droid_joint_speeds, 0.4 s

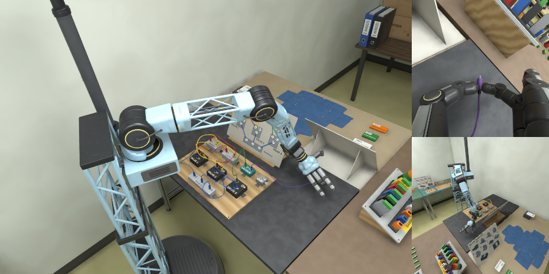R joints 7 88 16 71 67 -47 22, 909 -115 79, 46 -56 -69, -44 -82 37, 5, tips 0 -16 158, 30 102 174, 0 12 161, -30 102 173. Torso joints 847. Camera 99 -960 1393, 17 74 -66, 94 -32 -11

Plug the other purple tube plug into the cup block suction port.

[-0.05, -0.36, 0.08, 0.38, 0.61, -0.15, -1.44, 1.00, 0.000, 0.000, 0.000, 0.000, 0.000, 0.000, 0.000, -0.003, 0.000, 0.000, -0.011, 0.003, 0.000]
